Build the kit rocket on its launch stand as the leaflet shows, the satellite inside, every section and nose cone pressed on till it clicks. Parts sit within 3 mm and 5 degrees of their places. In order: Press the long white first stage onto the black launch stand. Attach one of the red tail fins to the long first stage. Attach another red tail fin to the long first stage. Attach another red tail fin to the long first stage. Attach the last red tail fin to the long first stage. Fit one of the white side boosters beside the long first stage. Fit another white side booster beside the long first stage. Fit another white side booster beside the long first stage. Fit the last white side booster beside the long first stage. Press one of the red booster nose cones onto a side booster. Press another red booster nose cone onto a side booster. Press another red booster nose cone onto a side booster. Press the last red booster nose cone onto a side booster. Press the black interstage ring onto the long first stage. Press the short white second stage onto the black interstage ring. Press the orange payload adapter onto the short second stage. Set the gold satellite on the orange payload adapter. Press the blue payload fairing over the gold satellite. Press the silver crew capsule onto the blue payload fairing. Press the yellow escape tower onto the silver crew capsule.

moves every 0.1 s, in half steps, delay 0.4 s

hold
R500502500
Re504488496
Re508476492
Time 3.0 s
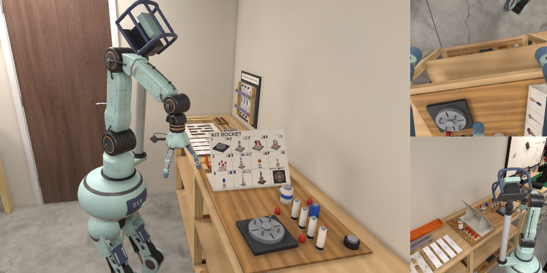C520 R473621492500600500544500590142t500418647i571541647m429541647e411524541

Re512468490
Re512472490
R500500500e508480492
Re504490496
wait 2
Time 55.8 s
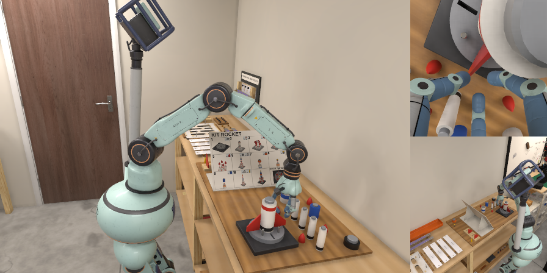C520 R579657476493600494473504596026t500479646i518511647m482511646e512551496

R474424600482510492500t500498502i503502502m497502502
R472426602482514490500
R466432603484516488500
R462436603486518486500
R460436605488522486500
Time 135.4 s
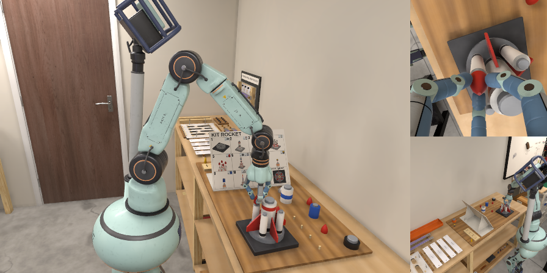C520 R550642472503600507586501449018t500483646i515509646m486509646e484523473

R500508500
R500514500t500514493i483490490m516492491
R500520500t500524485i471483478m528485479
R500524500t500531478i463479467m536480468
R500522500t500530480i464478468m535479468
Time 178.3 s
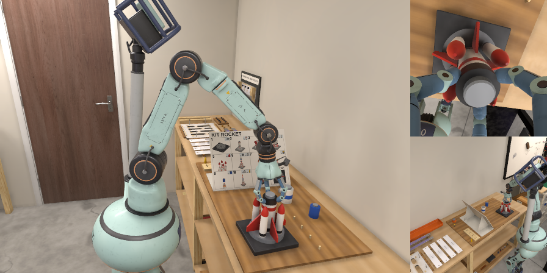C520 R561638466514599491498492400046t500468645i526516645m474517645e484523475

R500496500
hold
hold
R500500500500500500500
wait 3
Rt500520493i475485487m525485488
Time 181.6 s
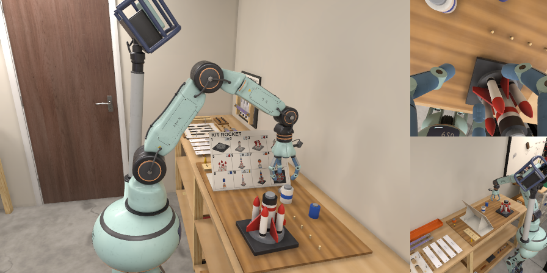C520 R582632501505600496501496400066t500459646i535520647m465521647e502533486

R533550549504500500500
R519546530
R510540514
R502524504
hold
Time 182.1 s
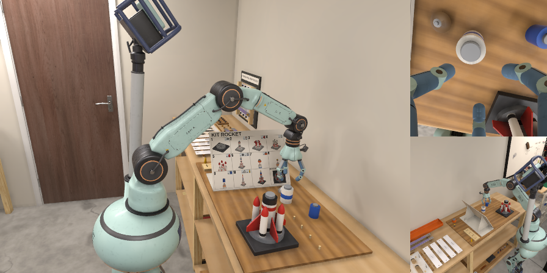C520 R596646524500600499502499400066t500459646i535520647m465521647e520552497

R500500498500500500500
hold
hold
R500514500
R500530498
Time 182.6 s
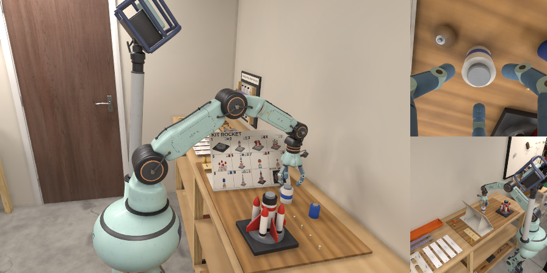C520 R598654528500600500502500400066t500459646i535520647m465521647e523558500

R500542498
R500548500i499499500m500499500
R500542500t500508498i489493497m510493497
R500532500t500503500i498499500m502498500
R500516500t500512498i485491496m515491496
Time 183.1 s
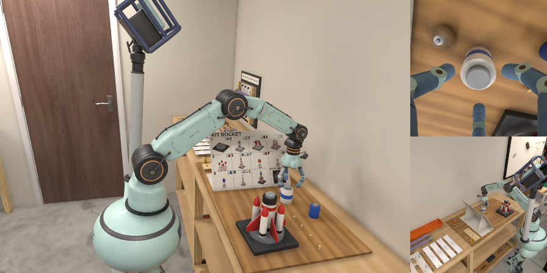C520 R598657528500600500502500400066t500459646i535520647m465521647e524559500

Rt500498501i504503501m496502501
hold
Rt500503500i495497499m504498500
Rt500518495i477487491m522487492
Rt500530488i464479480m536480481
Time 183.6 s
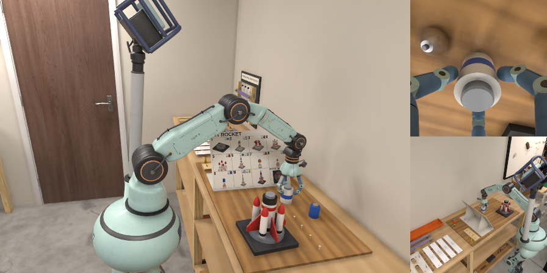C520 R598667528500600500502500400052t500464646i529517646m471517645e527563501

Rt500505499i495497499m506497499
Rt500517495i480488492m520489492
Rt500528488i468481481m532482481
Rt500531486i463479477m536479477
hold
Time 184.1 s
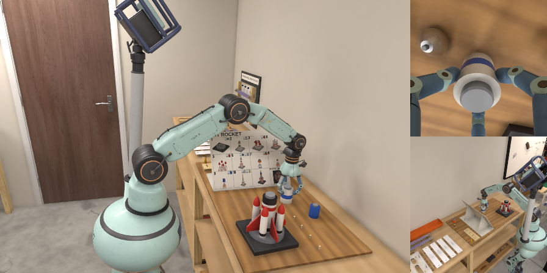C520 R598667528500600500502500400047t500467646i526515645m473515645e527563501

Ri464478477
hold
hold
R498478496
R494454490
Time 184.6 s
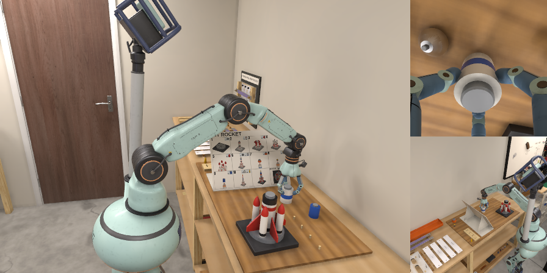C520 R598667528500600500502500400046t500468646i526516646m473515645e527563501

R482436474
R471428456
R459418437
R451414425
R449414419500502502500
R447418417
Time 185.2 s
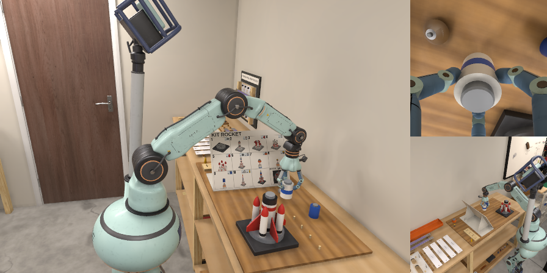C520 R596656524501600500502500400046t500468646i526516646m474515645e523557499

R445420415500502500500
R443422413500502500500
R443426413
R443430411500502502500
R443436411
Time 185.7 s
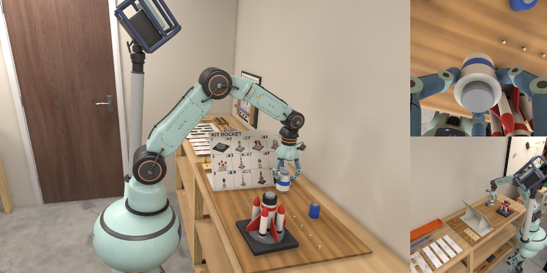C520 R583634503501600500501500400046t500468646i526516646m474515645e508537487

R443444411498502500500
R449468421
R459492433i465477476
R477518458
R492534482
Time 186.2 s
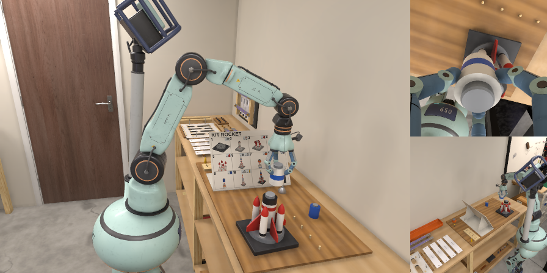C520 R568615478501600501500501400046t500468646i526516646m474515645e487524477

R498528496
hold
hold
hold
R502500500
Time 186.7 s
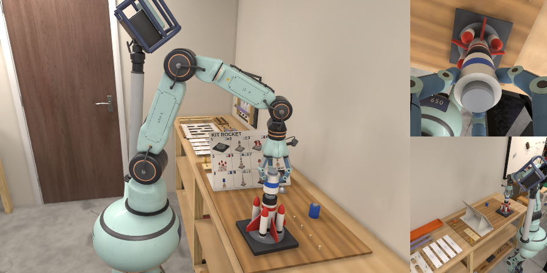C520 R561617466501600501499501400046t500468646i526515646m474515645e480521473

R502504500
R500508498
R500510498
R500510500
R500510500
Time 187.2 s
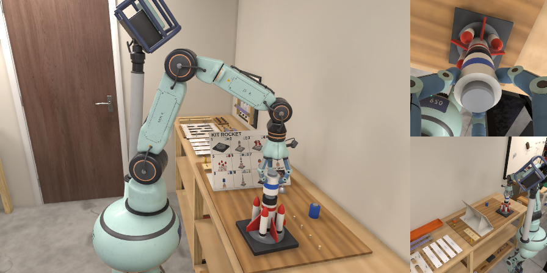C520 R561618466501600500499500400046t500468646i526515646m474515645e481521473

R500512500
R500512500
R500510500
R500506500
hold
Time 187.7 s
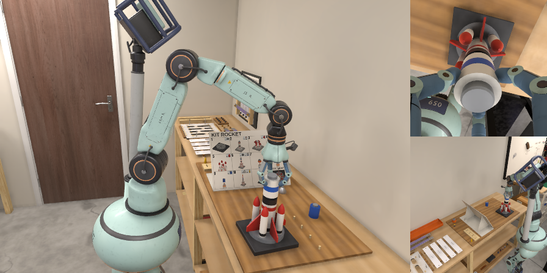C520 R561621466501600500499500400046t500468646i526515646m474515645e482522473

hold
R500506500
R500510500
R500512500
R500514500
R500514500
R500514500m534480479
R500514500500500502500
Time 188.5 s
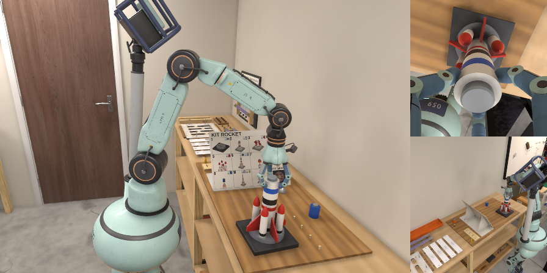C520 R561622466501600500499500400046t500468646i527515645m474515645e483522473

Ri464479477m535480478
Rt500531485i463479475m536479476
R500518500t500532484i462478474m537478475
R500520500i461477474
R500522500t500532484
R500524500
R500524500
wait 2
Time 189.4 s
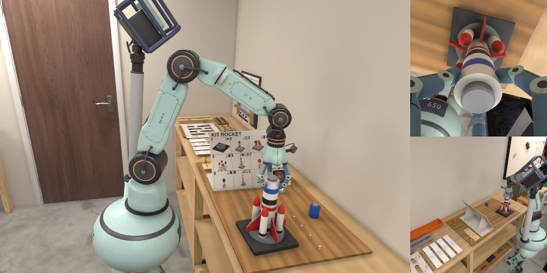C520 R561623466501600500499500400046t500468645i526516645m474515645e483522473

R500526500t500536481i457475468m541475469
R500528500t500537480i456474466m542475467
R500528500t500538479i456474465
R500528500
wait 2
R500522498
R500514498
R500508500
R500504500
R500502500
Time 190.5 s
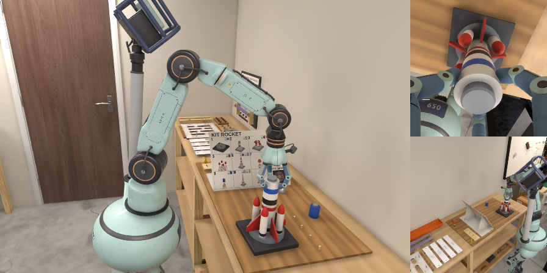C520 R561623466502600500499500400045t500468645i526516645m475515644e483522473

hold
hold
R500500500
R500498500
hold
R498498500
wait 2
Rt500530486i464479477m535479478
Rt500511497i486492495m513492495
Rt500499500i501500500m499500500
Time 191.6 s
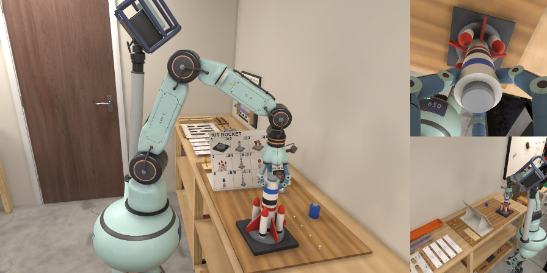C520 R561623466501600500499500400046t500468645i527516645m474515645e483522473

Rt500497500i502501500m498501500
Rt500496500i503502500m497502500
R500500500t500493500i507504500m493504500
Rt500493501i507504501m492504501
Rt500497501i505503501m494503501
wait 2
R500478500
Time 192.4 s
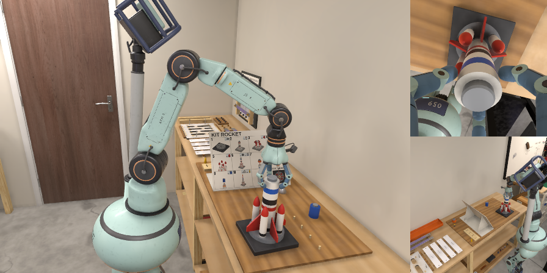C520 R561622466501600500499500400059t500461645i532519646m469519645e483522473

R500456500
R498438500
R500432500
R500446500
R500468500
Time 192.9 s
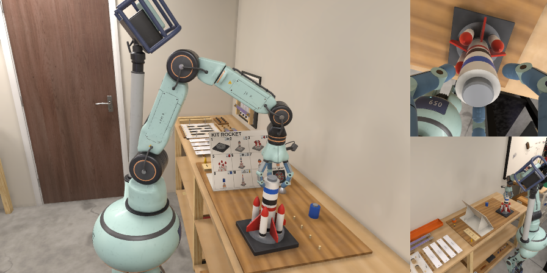C520 R561619466501600500499500400066t500460646i536521647m465521646e482522473

R500486500
hold
hold
hold
B500502500
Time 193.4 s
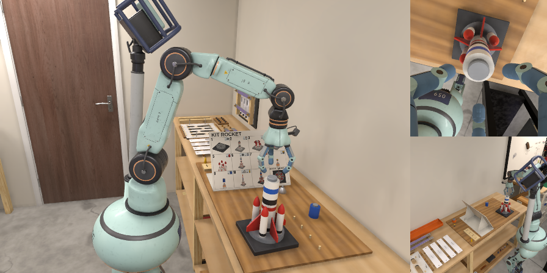C520 R561606466501600500499500400066t500460646i536521647m465521646e477520474

B500505500
B500509500
B500513500
B500517500
B500520500
B500522500
B500525500
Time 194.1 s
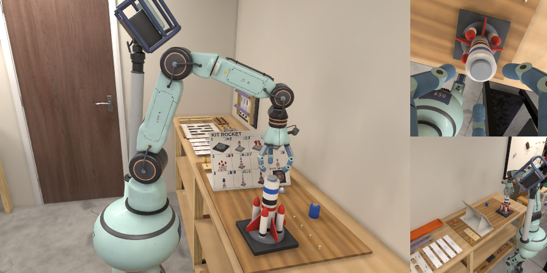C520 R560606468501600500499500400066t500460646i536521647m465521646e477520476

B500528500
B500531500
B500533500
B500535500
B500536499
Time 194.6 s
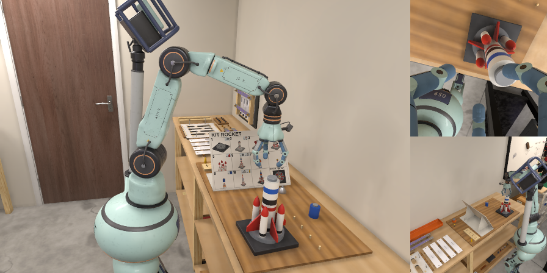C520 R558606479501600500499500400066t500460646i536521647m465521646e474520486

B500538499
B500538500
B500538500
B500538500
B500538500
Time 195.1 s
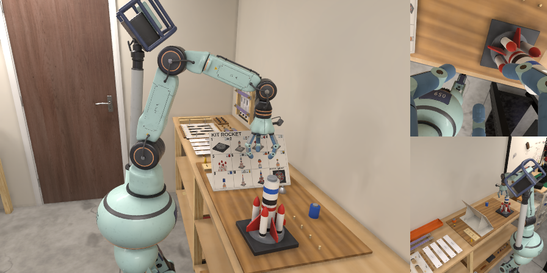C520 R553606496501600500499500400066t500460646i536521647m465521646e470520504

B500537500
B500537500
B500536500
B500534500
B500531500
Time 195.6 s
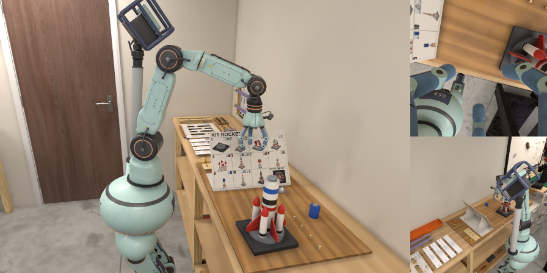C520 R548606517501600500499500400066t500460646i536521647m465521646e465520524

B500528500
B500526499
B500524499
B500521500
B500517500
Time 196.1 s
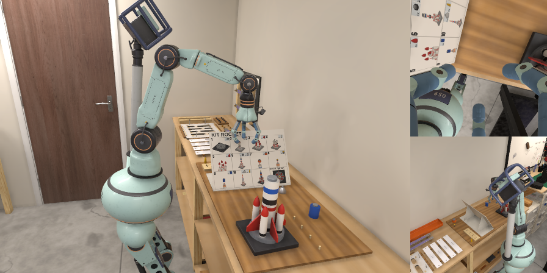C520 R544606535501600500499500400066t500460646i536521647m465521646e461520543

B500513500
B500510500
B500507500
hold
hold
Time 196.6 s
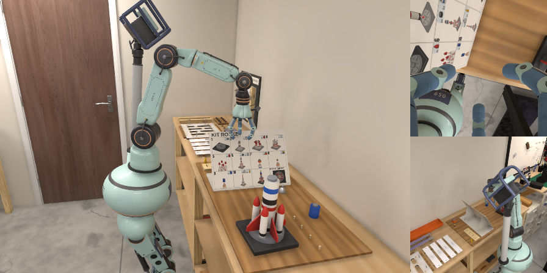C520 R541606547501600500499500400066t500460646i536521647m465521646e458520555

hold
hold
hold
R502478504500498500500
R506454508
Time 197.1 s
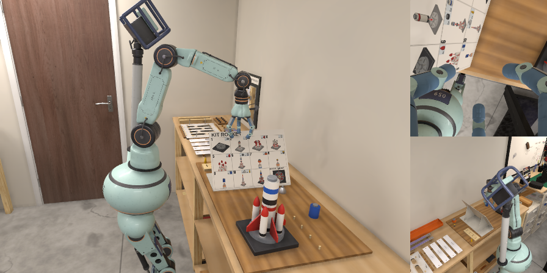C520 R540606550501600500499500400066t500460646i536521647m465521646e457520558

R514438520500496498500
R523432534500492498500
R541434557500490498500
R555444577500488498500
R565464589500486498500
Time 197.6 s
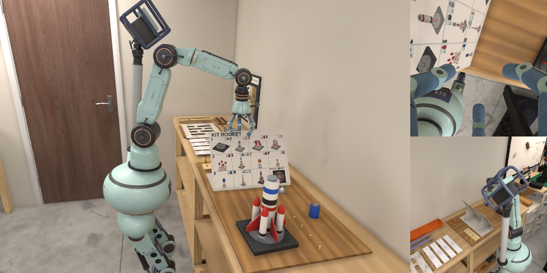C520 R541601551501600500500500400066t500460646i536521647m465521646e456520558

R568482595500482496500
R570498597502480496500
R570510597502480494500
R568526595500478494500
R566536595500476494500
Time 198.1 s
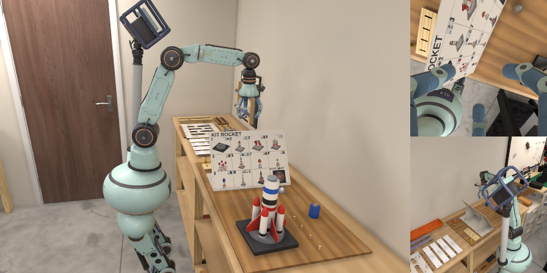C520 R552585567503600500510500400066t500460646i536521647m465521646e464523561

R564546591500476494500
R565554587500478492500
R561564583500478492500
R557572579500478494500
R553580573500480494500
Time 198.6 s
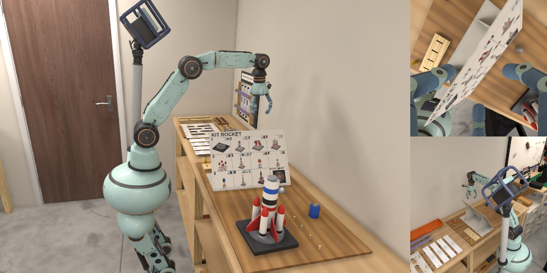C520 R570589594507600501530499404066t500460646i536521647m465521646e483534571

R549588567500482494500
R543596559498484496500
R539602553498486496500
R533606545500488496500
R527608536500490496500
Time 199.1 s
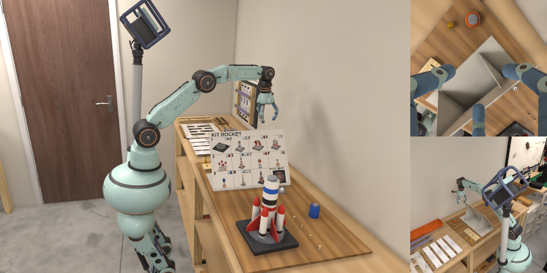C520 R586606617511599502548496412066t500460646i536521647m465521646e499552584

R520608526500492496500
R516606520500494496500
R510592512500496498500
R504580506500496500500
R502566502
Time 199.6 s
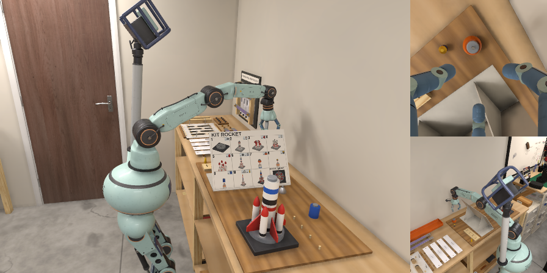C520 R596634631514599502559493419066t500460646i536521647m465521646e508572593

R502548502500498498500
R500528500
hold
hold
hold
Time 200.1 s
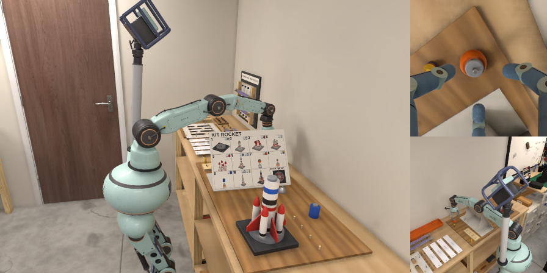C520 R598658634515599502562492422066t500460646i536521647m465521646e511583595

R500516500
R498534502
R498548502
R500554500i499499500
R500548500t500508499i489493498m510494498
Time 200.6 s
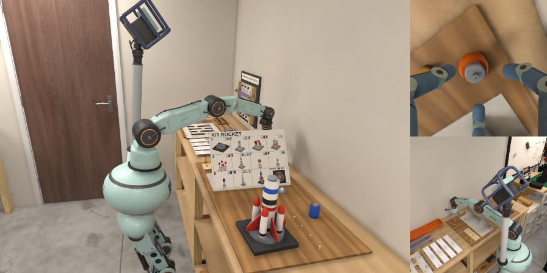C520 R598662634516599502562492422066t500460646i536521647m465521646e511584595

R500534500t500502500i498498500m502499500
R500520500t500512497i485491495m515491496
Rt500498501i503502501m497501501
Rt500497501m496502501
Rt500502500i496498500m504498500
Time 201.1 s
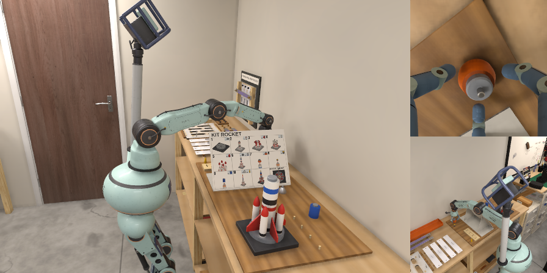C520 R598674634515599502562492422062t500461646i534519647m466520646e513589596

Rt500518495i478487492m522488492
Rt500530488i464480480m536480481
Rt500504500i494497499m505497499
Rt500515495i480489491m519489492
Rt500527488i468481480m532481481
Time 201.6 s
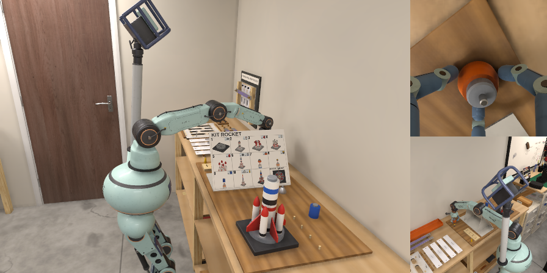C520 R598676634515599502562492422056t500464646i531518646m469518646e513590596

Rt500530485i464479476m536479477
hold
Rt500529486
Rt500528487i465479477
hold
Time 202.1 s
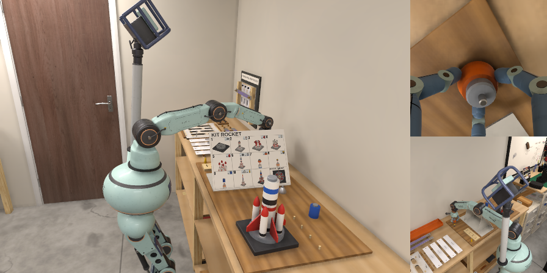C520 R598676634515599502562492422045t500468646i526515646m474515646e513590596

R498498500
R492478500502502500500
R484452502502504500500
R470432504500506500500
R456420505500508502500
R444406501500512502500
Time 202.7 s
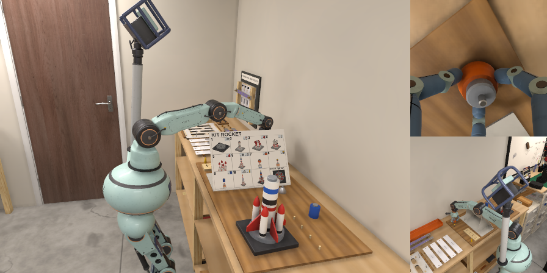C520 R597676634515599502562492422044t500469645i525515645m474515645e513590596

R436396491500514502500
R434394481500516502500
R434396473500518504500
R435396463500520504500
R437400455500522504500
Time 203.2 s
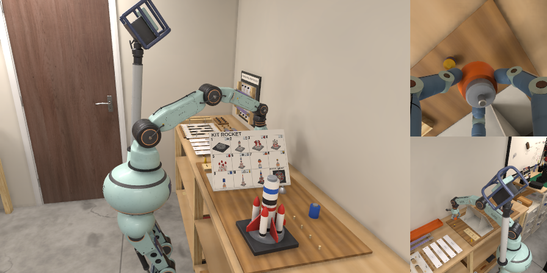C520 R586654634515599502556493417044t500469645i525515645m474515645e505569595

R439402445500526504500
R443406437500530506500
R445410427500532506500
R447414421500534504500
R451420415500536504500
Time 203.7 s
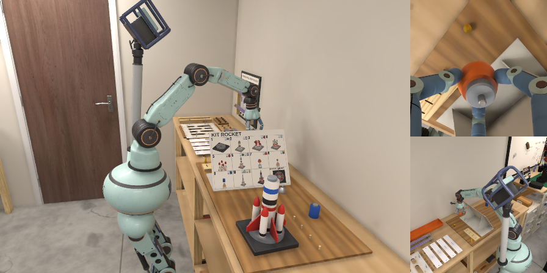C520 R569627624514599500540494408044t500469645i525515645m474515645e488542586

R456424409498538504500
R460428403498538504500
R462432401500540504500
R464436395500544504500
R466440391498544504500
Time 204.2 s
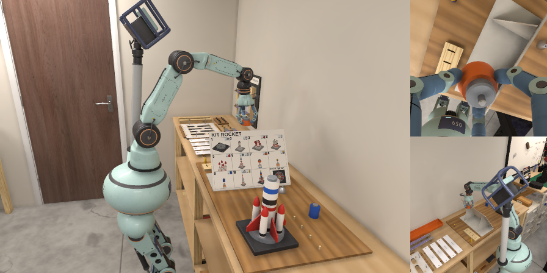C520 R555604603511599497510496401044t500469645i525515645m474515645e471527574

R468444389498544504500
R472446388498544504500
R474450384498546504500
R478456382498546502500
R480462380496546502500
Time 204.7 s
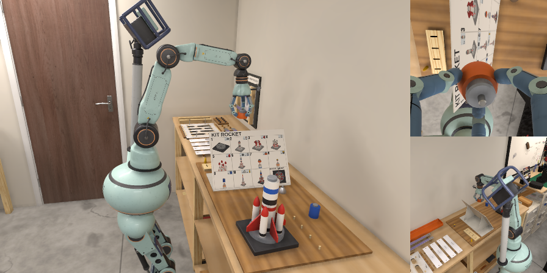C520 R545586575506600494471496404044t500469645i525515645m474515645e457520564

R482466376496544502500
R486474374496542502500
R492480370496542500500
R496488370496540500500
R500496370496538500500
